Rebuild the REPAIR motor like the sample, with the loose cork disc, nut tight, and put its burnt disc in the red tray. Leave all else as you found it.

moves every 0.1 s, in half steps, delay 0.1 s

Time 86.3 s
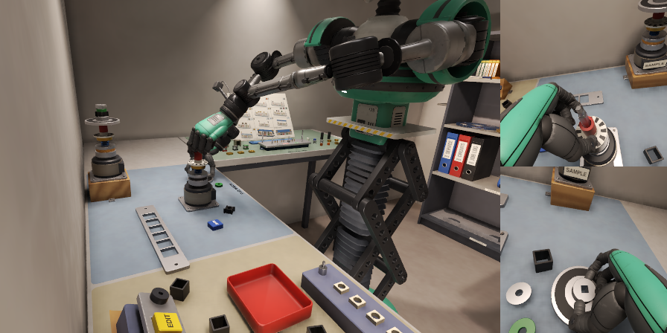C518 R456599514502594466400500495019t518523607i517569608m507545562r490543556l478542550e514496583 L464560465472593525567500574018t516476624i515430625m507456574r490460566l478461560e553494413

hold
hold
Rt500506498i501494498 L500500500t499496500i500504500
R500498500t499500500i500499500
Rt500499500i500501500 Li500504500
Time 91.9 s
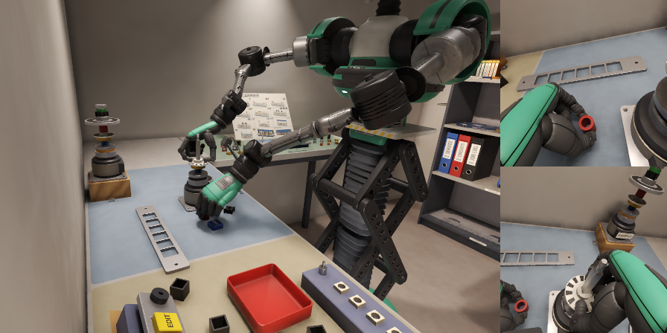C518 R462568465502593464400500495018t516524606i517569607m507544574r490540566l479539560e500491561 L473596440472593525567500574009t516470624i516437625m507455563r490457556l478458551e565510403

Rm500500497l501500497
Rt500499501i499503501m500500502r500500501l500500501
Rt500498502i500502502 Lt500491497i501509497
Rt500499501i500500501 Lt500496499i500504499
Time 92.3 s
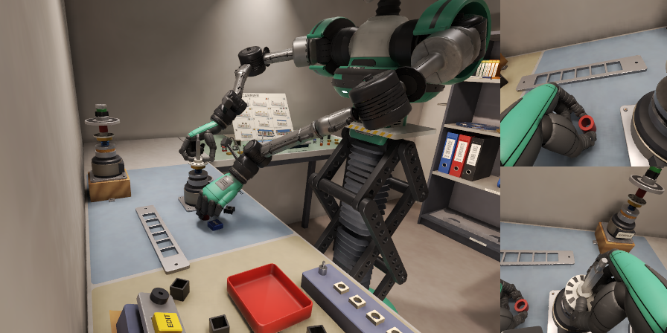C518 R463568465502593465400500495013t517527605i517566607m507544573r490540564l479539558e500491561 L473596440472593525567500574009t516470624i516437625m507455563r490457556l478458551e565510403

Rt500503499i501495499m500500498r500500499l500500499 L500500500t500501500i500499500
Rt500506498i501493498m500500497r500500497l501500497 Lt500501500
Rt500504499i501496499m500500497 Lt500502500i500498500
Ri500497499m500500497r500500497l501501497 Lt500502500i500498500
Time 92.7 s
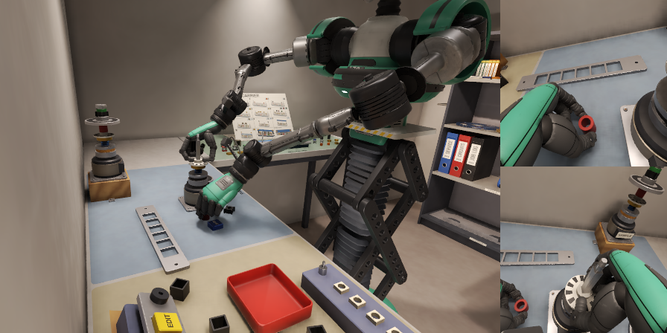C518 R462568465502593465400500496011t517528605i518564607m507544572r490540563l479539557e500491561 L473596440472593525567500574011t516471624i516436625m507455563r490457556l478458551e565510403

Ri500496499m500500497r500500497 Lt500504500i500496500
Rt500502500i500497499m500500497l500500498 Lt500509500i500491500m500501505r500500503l501502503
Rm500500497r500500497l500500498 Lt499514500i500486500m500501506r500501504l500501503
Rm500500497r500501498 Lt499511500m499500506r500502507l501502505
